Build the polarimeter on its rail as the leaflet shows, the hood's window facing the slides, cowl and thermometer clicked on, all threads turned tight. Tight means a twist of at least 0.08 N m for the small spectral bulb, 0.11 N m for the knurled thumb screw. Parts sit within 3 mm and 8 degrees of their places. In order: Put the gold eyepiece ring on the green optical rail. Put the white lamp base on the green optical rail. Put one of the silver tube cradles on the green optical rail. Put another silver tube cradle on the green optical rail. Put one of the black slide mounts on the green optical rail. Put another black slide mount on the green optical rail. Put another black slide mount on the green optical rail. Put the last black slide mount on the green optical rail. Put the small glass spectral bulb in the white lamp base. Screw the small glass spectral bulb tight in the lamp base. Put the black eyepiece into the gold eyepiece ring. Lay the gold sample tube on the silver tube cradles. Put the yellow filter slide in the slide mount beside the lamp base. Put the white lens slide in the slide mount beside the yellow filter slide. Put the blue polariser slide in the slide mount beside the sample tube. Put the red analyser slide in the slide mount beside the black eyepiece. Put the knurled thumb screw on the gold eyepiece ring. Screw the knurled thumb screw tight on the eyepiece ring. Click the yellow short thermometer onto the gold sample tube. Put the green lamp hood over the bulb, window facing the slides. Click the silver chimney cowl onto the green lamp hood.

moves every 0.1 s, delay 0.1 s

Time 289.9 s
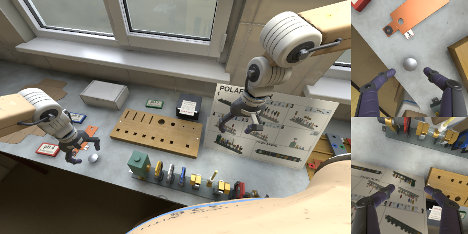C552 R550612319501600499400501506065t500460646i500540647e598522317 L408649314499600500571500571061t500539646i500461646e401548269 E478552

hold
L500502499500502500500
L499506499500503500500
L499513498500503500500
L499518498
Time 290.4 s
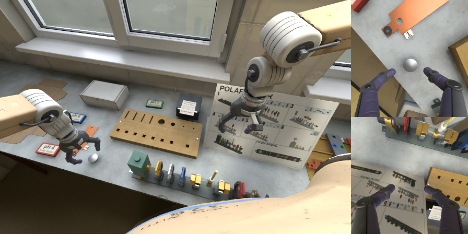C552 R550612319501600499400501506065t500460646i500540647e598522317 L408652314500600500573501568061t500539646i500461646e402550269 E478552

L499517498501501500500
L499511499
L500505498
hold
